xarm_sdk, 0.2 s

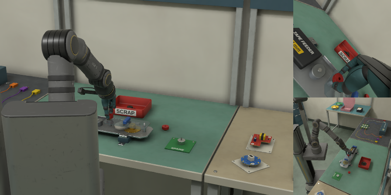R 483 -115 921, 2 -1 -100, 94 -35 2, 12, tips 13 21 104, 13 53 106, 6 38 52. Base. Camera -1179 -163 1664, 92 -5 -38, -5 -100 0
arm.set_servo_cartesian([483.0, -114.9, 921.4, 178.9, 0.0, 69.7])
arm.set_gripper_position(124)
arm.move_thumb(12.7, 21.1, 104.4)
arm.move_index(13.2, 53.1, 105.8)
arm.move_middle(5.6, 37.9, 52.5)
base.move(0.0, 0.0, 0.0)

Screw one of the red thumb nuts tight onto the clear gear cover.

arm.set_servo_cartesian([481.0, -114.8, 923.2, 179.6, -0.1, 70.2])
arm.set_gripper_position(110)
arm.move_middle(5.6, 37.9, 52.4)
